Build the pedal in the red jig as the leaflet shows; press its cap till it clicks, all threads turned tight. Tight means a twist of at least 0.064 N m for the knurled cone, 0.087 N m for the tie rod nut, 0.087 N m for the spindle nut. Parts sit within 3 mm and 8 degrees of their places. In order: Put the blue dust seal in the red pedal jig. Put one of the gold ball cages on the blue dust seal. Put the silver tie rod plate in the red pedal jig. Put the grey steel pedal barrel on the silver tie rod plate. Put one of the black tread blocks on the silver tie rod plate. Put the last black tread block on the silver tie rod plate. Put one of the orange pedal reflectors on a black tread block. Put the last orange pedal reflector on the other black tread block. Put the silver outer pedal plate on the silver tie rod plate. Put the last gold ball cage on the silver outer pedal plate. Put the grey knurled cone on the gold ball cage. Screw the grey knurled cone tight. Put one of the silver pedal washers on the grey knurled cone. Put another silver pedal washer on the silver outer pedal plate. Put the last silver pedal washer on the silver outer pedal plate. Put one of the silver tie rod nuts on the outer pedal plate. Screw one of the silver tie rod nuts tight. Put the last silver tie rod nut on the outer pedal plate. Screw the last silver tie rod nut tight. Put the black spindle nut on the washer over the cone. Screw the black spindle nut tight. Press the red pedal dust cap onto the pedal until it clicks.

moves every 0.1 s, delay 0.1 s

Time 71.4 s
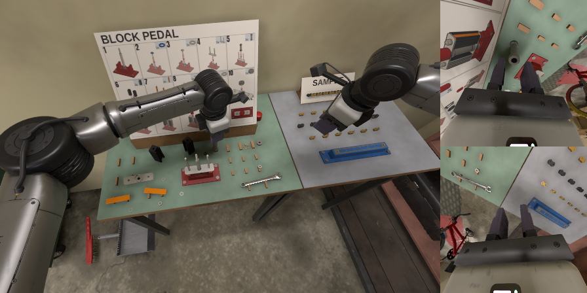C561 R565606323487598511564500577026e635565267 L495631332500600500539500408032e428576287 E492560

hold
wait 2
L500505500
L501511500
L501514499
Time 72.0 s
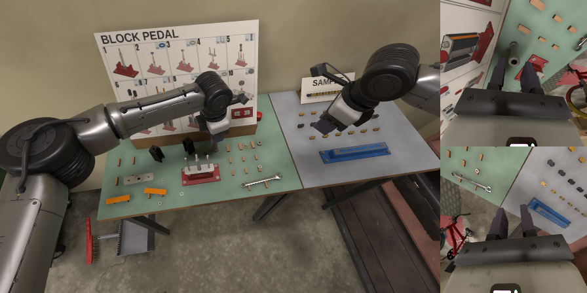C561 R565606323487598511564500577026e635566267 L495632332500600500539500408032e428576286 E492560

L501512499
L500511500
L500509501
L500506500
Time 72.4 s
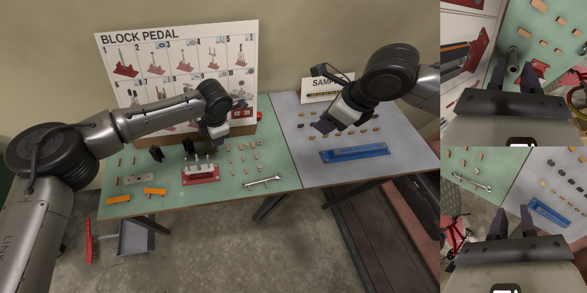C561 R565606323487598511564500577026e635565267 L495637332500600500539500408032e428580286 E492560

L500502500
hold
L500500500500500500495
L500500500
hold
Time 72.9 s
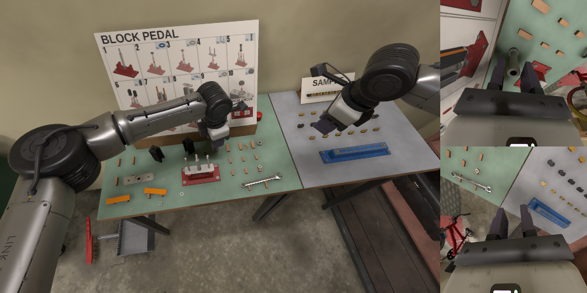C561 R565606323487598511564500577026e635565267 L495639332500600500539500408032e428580286 E492560

hold
hold
L500500500500500500495
hold
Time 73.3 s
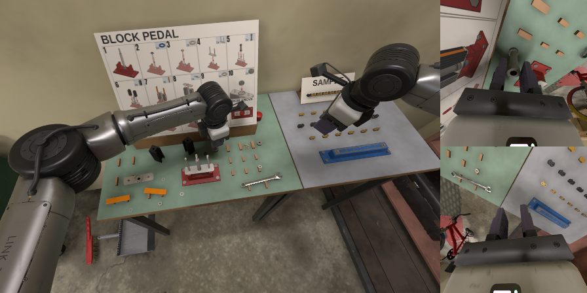C561 R565606323487598511564500577026e635565267 L495639332500600500539500408023e428580286 E492560

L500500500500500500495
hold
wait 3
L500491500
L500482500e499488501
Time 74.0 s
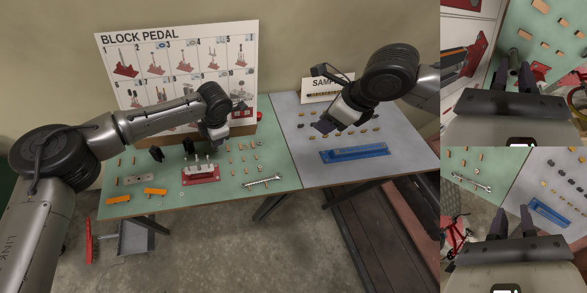C561 R565606323487598511564500577026e635565267 L495639332500600500539500408022e428580286 E492560

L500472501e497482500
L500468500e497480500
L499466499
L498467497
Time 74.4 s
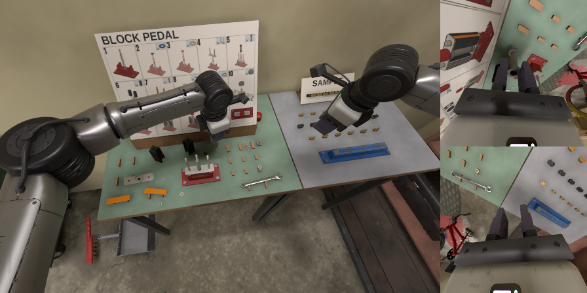C561 R565606323487598511564500577026e635566267 L495629332500600500539500408022e427575287 E492560

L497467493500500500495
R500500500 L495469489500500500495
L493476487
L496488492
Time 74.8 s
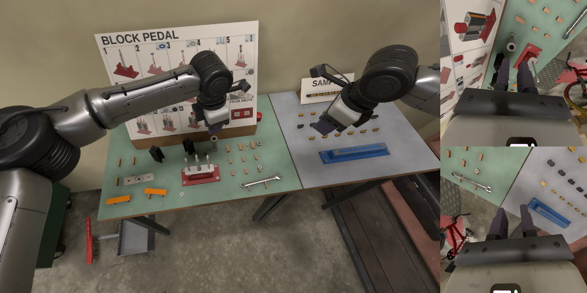C561 R565606323487598511564500577026e635566267 L494616329500600500539500408018e424568286 E492560

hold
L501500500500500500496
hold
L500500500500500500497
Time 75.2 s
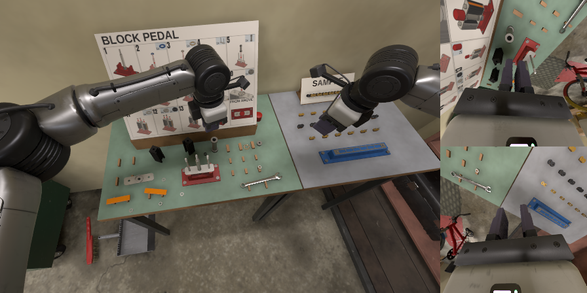C561 R566606323487598511564500577026e635566267 L493613327500600500539500408008e422566285 E492560

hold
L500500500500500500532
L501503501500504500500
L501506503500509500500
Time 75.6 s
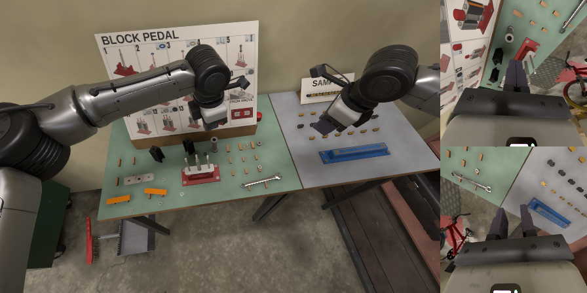C561 R565606323487598511564500577026e635566267 L493613327500600500539500408000e422566285 E492560

L502517505500517500500
L503528507500525500500
L503535508500528500500
L503534508500527500500
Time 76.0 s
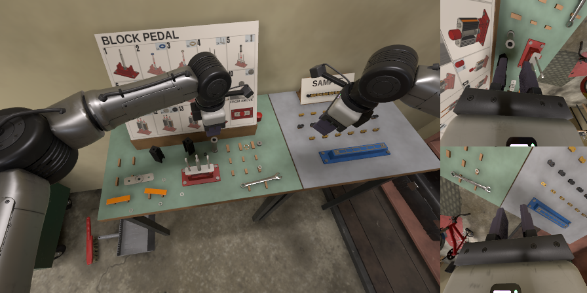C561 R565606323487598511564500577026e635566267 L493619329500600500517500401031e424570286 E492560

L502527506500519500500
L501520504500510500500
L500511501500504500500
L500505500
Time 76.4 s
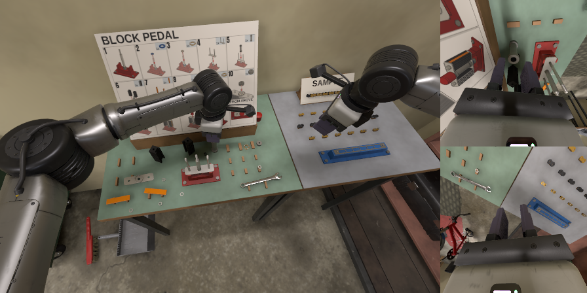C561 R565606323487598511564500577026e635566267 L494631332500600500489500401032e427577286 E492560

hold
hold
hold
L501505500
L501510499e501502500
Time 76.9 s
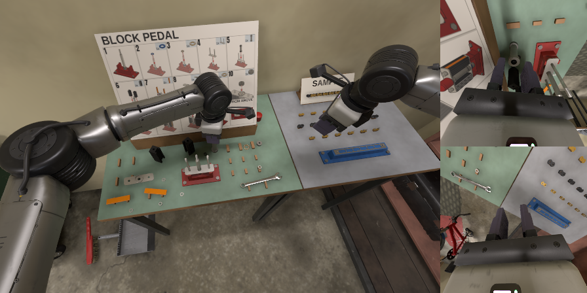C561 R565606323487598511564500577026e635566267 L494632332500600500488500401032e427578286 E492560

L501513499
L500512500
L500511500
L500509500
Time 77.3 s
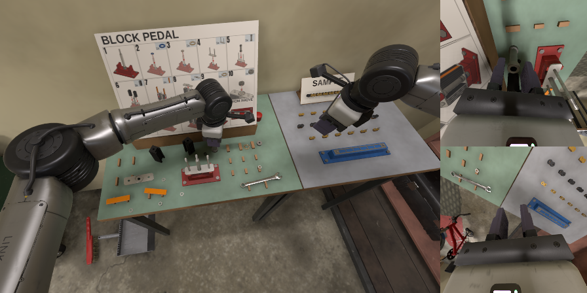C561 R565606323487598511564500577026e635566267 L495637332500600500488500401032e428580286 E492560

L500506500
hold
hold
L500500500501500500495
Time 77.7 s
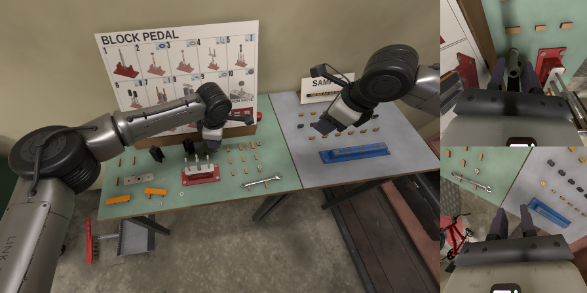C561 R565606323487598511564500577026e635566267 L495639332500600500488500401032e428581286 E492560

hold
hold
hold
hold
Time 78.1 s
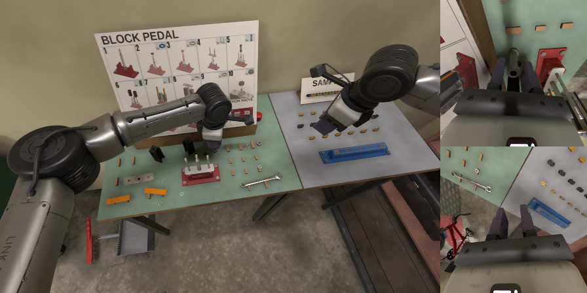C561 R565606323487598511564500577026e635566267 L495639332500600501488501401028e428581286 E492560

L500499500500500500495
hold
L500500500500500500495
hold
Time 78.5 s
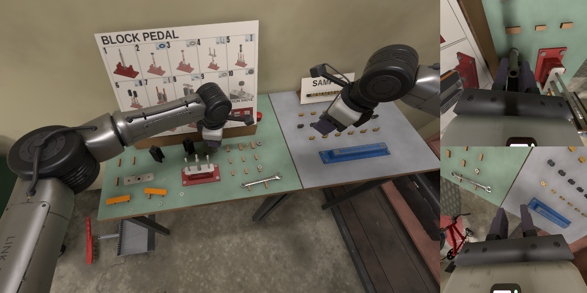C561 R565606323487598511564500577026e635566267 L495639332500600501488501401022e427581286 E492560

hold
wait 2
L500489500
L500478500
L500468500
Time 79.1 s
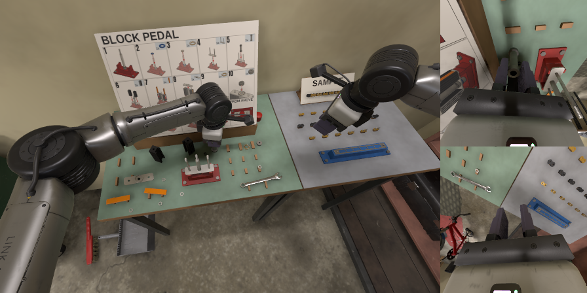C561 R565606323487598511564500577026e635566267 L495638332500600501488501401022e427581286 E492560

L500464500
L499461498e497476501
L497462494
L493463487
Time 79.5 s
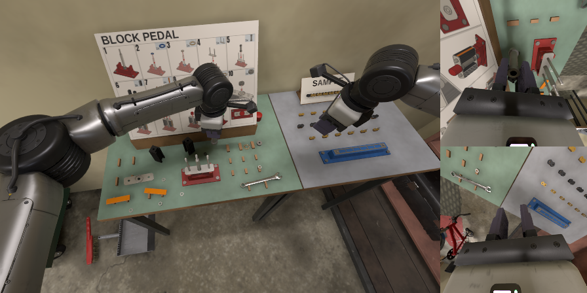C561 R565606323487598511564500577026e635566267 L495624331500600501488501401022e426573286 E492560

L489463480
L485464470
L482466462e470479489
L480471459e468481487
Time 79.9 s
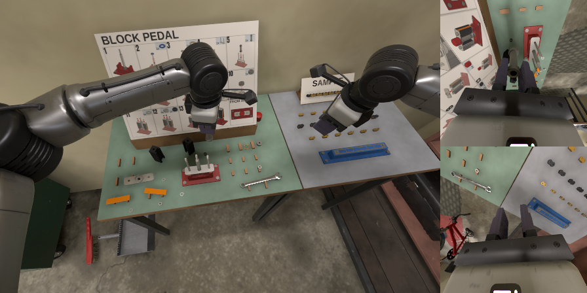C561 R566606323487598511564500577026e635566267 L490608323500600501488501401022e418564284 E492560

L481477462e471486487
L488493475e482496492
L495509489e492504497
L499511497
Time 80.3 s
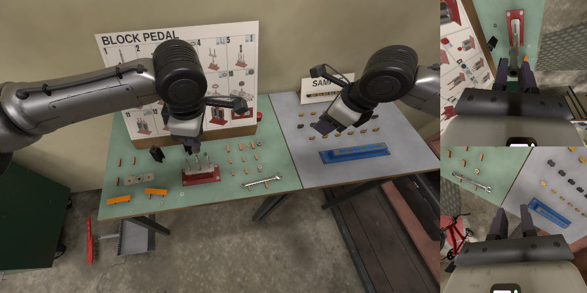C561 R565606323486598511564500577026e635566267 L483599309500600501488501401022e407559279 E492560

hold
hold
hold
hold
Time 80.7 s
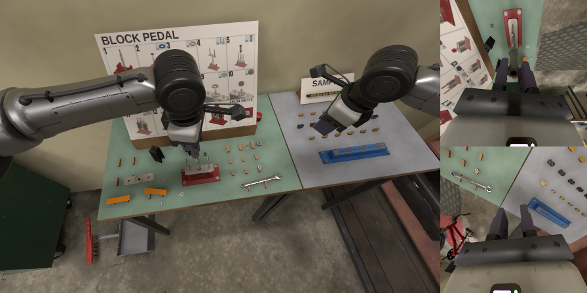C561 R565606323487598511564500577026e635566267 L483602308500600501488501401022e406560279 E492560

hold
hold
L500505501
L500510501
L501517500
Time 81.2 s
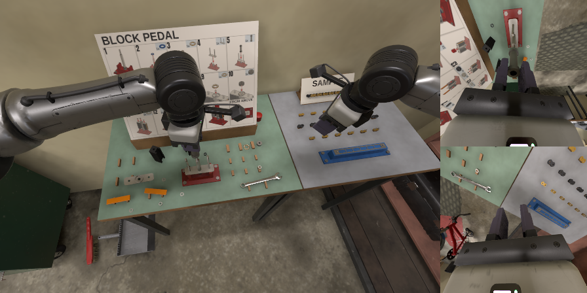C561 R565606323487598511564500577026e635566267 L483604308500600501488501401022e406561279 E492560

L501519500
L500518500
L500515500
L500520500
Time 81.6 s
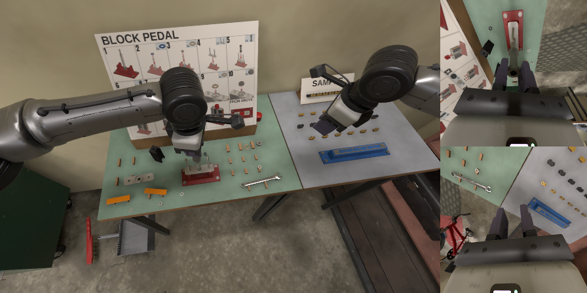C561 R565606323487598511564500577026e635566267 L483611308500600501488501401022e406565280 E492560

L500527500
L500530500
L500529500
L500522500
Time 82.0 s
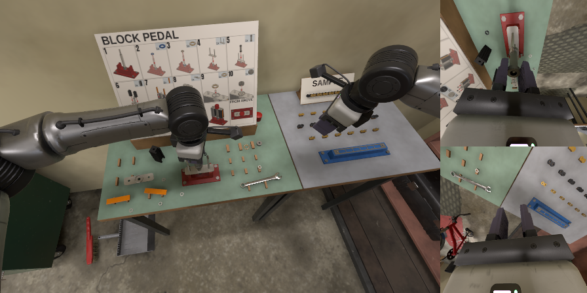C561 R565606323487598511564500577026e635566267 L483622308500600500488500401022e406571280 E492560

L499515501
L499507501
hold
hold
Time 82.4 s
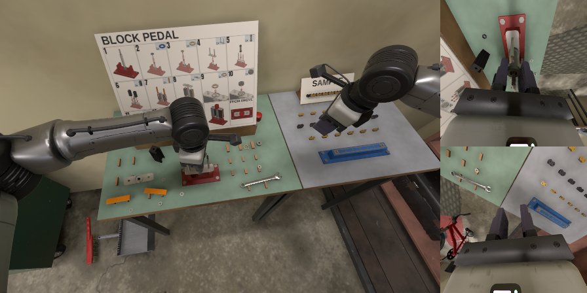C561 R566606323487598511564500577026e635566267 L483627308500600501488501401022e406575280 E492560

L499501501500499500510
L499501501500499500506
hold
hold
hold
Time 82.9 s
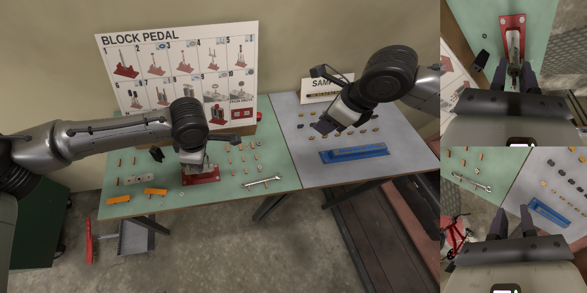C561 R565606323487598511564500577026e635566267 L483627308500600501488501401028e406575280 E492560

hold
L500495499
L500486500e499489500
L496478502500501500500e496485499
L490474504500502500500e492483496
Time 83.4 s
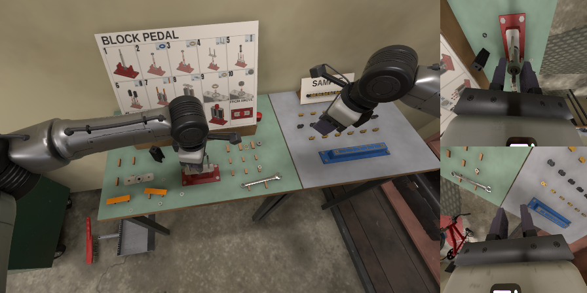C561 R566606323487598511564500577026e635566267 L483625308500600501488501401028e406573280 E492560

L479480509500504500505
L465493514500506500500
L455504518500508500500
L452509520500508500500
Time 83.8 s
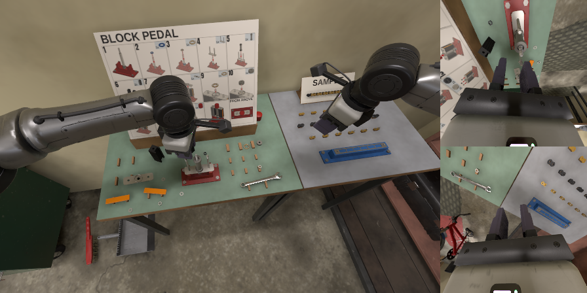C561 R566605323487598511564500577026e635565267 L475617312500600501483501401028e400568277 E492560

L452509520500508500500
L453509519500508501500
L461514516500507501500e484504488
L475522511500505500500e491507493
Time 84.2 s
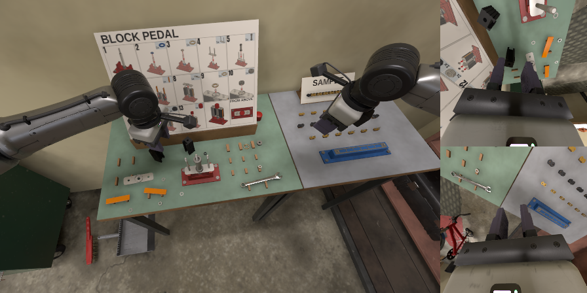C561 R565605323487598511564500577026e635565267 L455620320500600501471501404033e389571270 E492560

L487526506
L496524502
L500516500
hold
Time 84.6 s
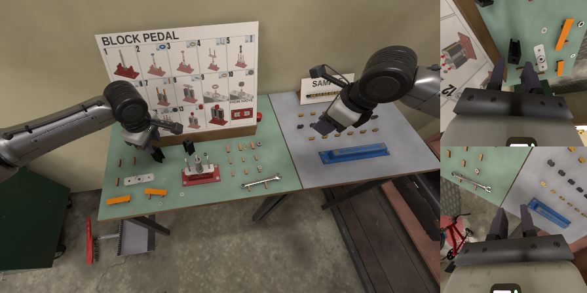C561 R565607323487598511564500577026e635566267 L447631323501600500467500406033e387576268 E492560

hold
hold
hold
hold
L500507499500501500500
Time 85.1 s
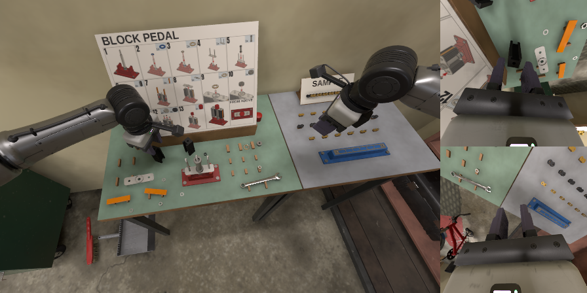C561 R565607323487598511564500577026e635566267 L447633323500600501467501406033e387577268 E492560

L500513499
L500516499499501500500
L501515499
L500514500
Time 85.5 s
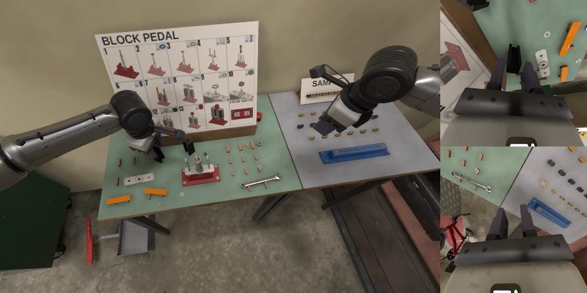C561 R565607323487598511564500577026e635566267 L448637323500600500466500406033e387579269 E492560

L500512500
L500507500
hold
hold
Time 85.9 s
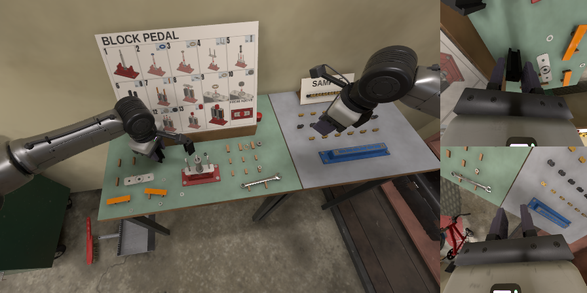C561 R565606323487598511564500577026e635566267 L448642323500600500466500406033e388582269 E492560

L500500500500500500494
hold
hold
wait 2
L500500500500500500494
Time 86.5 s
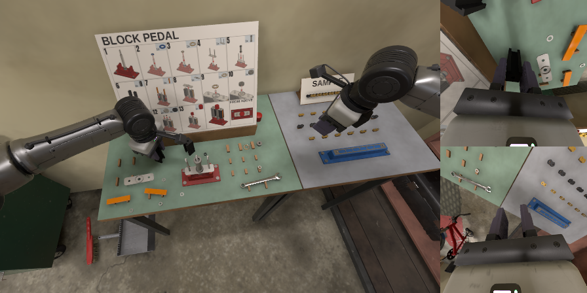C561 R565606323487598511564500577026e635566267 L448642323500600500466500406027e388582269 E492560

hold
L500500500500500500494
hold
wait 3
L500490500
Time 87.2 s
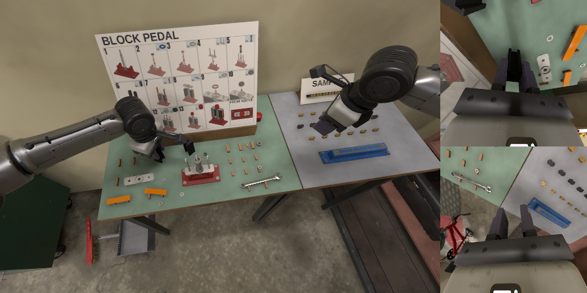C561 R565606323487598511564500577026e635566267 L448642323500600500466500406024e388582269 E492560

L500479500
L503469499501499500500
L509465497500497500500e503480504
L522463494500493500500
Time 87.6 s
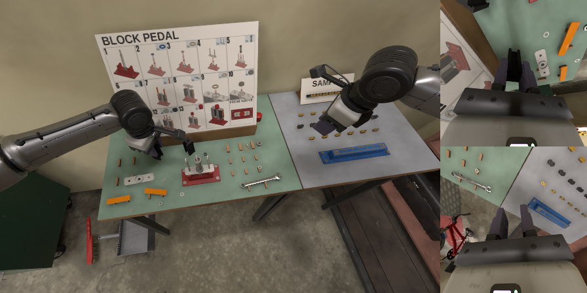C561 R565606323487598511564500577026e635566267 L448634323500600500466500406024e387578268 E492560

L534463490500489500500
L541464488500487500500
L544464487499486499500
L544464486499486499500e526480515
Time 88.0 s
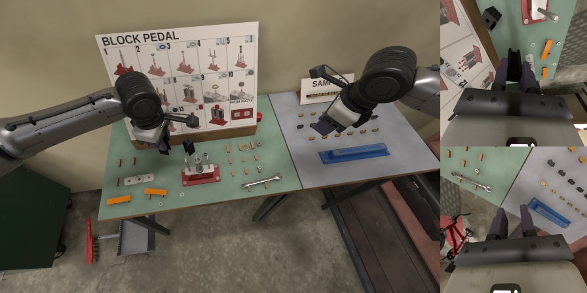C561 R565607323487598511564500577026e635566267 L460619319500600501480501402024e393570273 E492560

L544463486500486499500e528476514
L544464487500486499500
L542467487500486499500
L537479489500488500500
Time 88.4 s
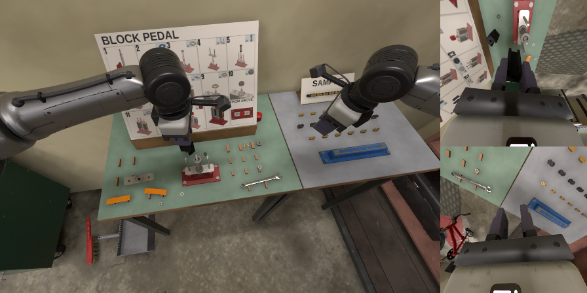C561 R565606323487598511564500577026e635566267 L479603313501600500500500400024e404561278 E492560

L529494491500490500500
L516509495
L505516498500498499500
L500513499
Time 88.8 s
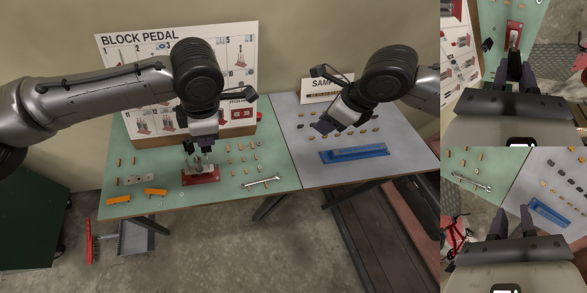C561 R566606323487598511564500577026e635566267 L491599309501600501514500401024e413558282 E492560

hold
hold
hold
hold
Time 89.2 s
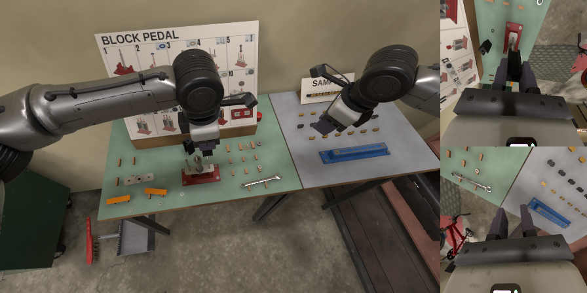C561 R565606323487598511564500577026e635566267 L491603309502600501515500401024e413560282 E492560

hold
hold
L500506501
L501512501500501500500
L501515501
